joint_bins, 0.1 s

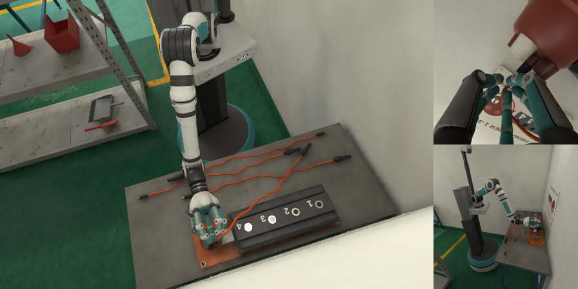R joints 35 53 98 156 62 115, 741 -367 1006, 97 -24 -2, 24 94 25, 21, tips 0 -19 147, 14 -5 145, 11 16 146, -7 15 146, -19 -6 147. Torso joints 704. Base. Camera 853 -335 1828, -42 16 -89, 51 85 -9

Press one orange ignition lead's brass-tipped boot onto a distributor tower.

128 128 128 128 128 128 66 128 128 128 129 128 128 128 128 128 127 128 128 128 128 128 128 128 128 128
